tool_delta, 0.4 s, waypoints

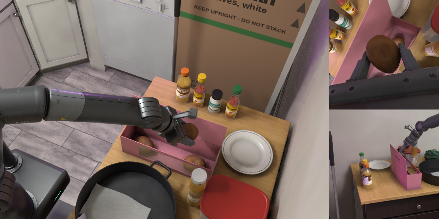R 90 931 598, 54 81 22, 31 6 -95, 62. Camera 1133, 2 80 60, 100 -2 0

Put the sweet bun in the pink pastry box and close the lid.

R477491493508476455498
